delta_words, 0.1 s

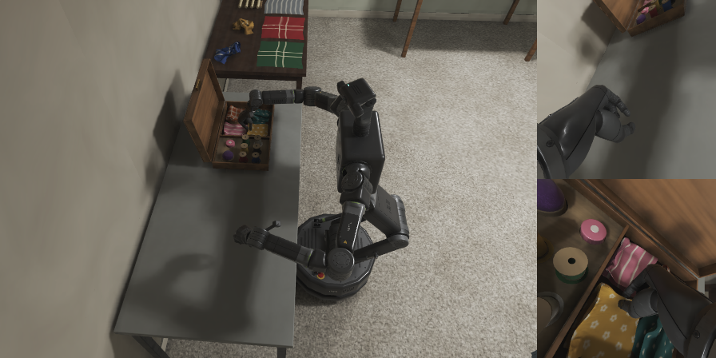R -140 1503 1562, 26 97 -4, -96 26 14, 0, tips 15 36 125, 17 50 125, 6 45 63, -10 43 56, -22 42 51. L -107 1403 773, 0 100 0, 61 0 -79, 5, tips 15 -32 124, 16 -61 125, 7 -44 74, -9 -41 66, -21 -39 60. Base. Camera 2336, -1 78 62, 100 2 0

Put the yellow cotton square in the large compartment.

R right 3 down 1 open 1t504530486i506471484m500500500r500500500l500500500 L right 0 tipaway 0 open 1t500500500i500500500m500500500r500500500l500500500 B500500500
